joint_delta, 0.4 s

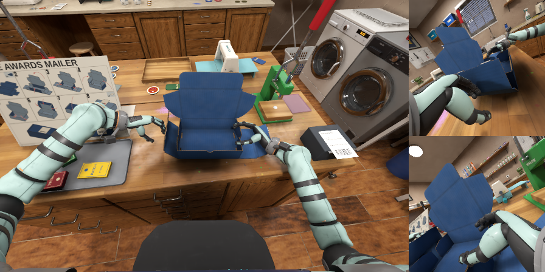R joints 6 20 -4 102 107 -52 25, 455 -124 71, 1 99 -14, 100 0 8, 60, tips 13 3 105, 17 76 105, 3 75 105. L joints 28 51 -22 104 110 -69 -2, 450 170 70, -10 -38 -92, -59 77 -25, 38, tips 13 -14 104, 18 -64 105, 3 -65 105. Torso joints 292. Base. Head -1 49. Camera 107 1 531, 59 -1 -80, -1 -100 0

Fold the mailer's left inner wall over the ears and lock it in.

R501499500493504497497499t495502499i500500500m497500500 L557460488445585422343501t500500500i501497500m500499500 E499500
